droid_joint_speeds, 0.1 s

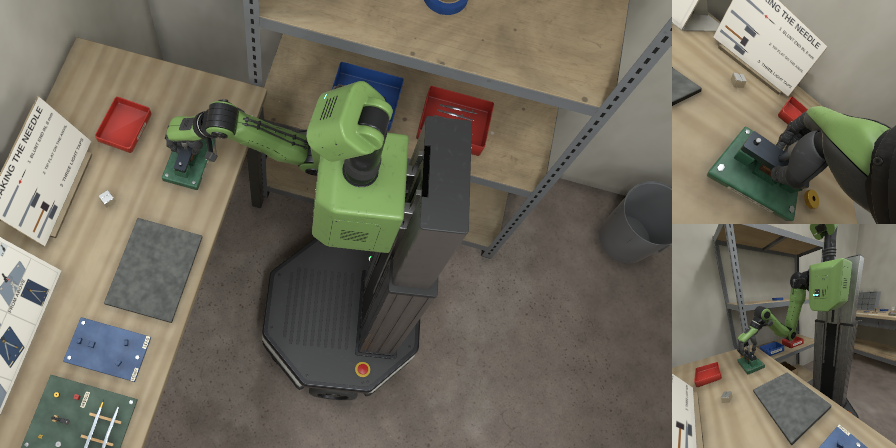R joints 6 9 128 -97 11, 467 -212 70, 0 -4 -100, 99 -17 1, 24, tips 16 26 124, 25 65 125, 8 65 125, -10 40 58. Torso joints 679. Base. Camera 129 606 1774, -3 -36 -93, -99 -9 7

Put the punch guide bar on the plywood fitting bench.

[0.08, 0.01, 0.07, -0.15, -0.01, 0.90, 0.000, 0.000, 0.000, 0.000, 0.000, 0.000, 0.000, 0.000, 0.000, 0.000, 0.000, 0.000, 0.000, 0.000, 0.000, 0.00]
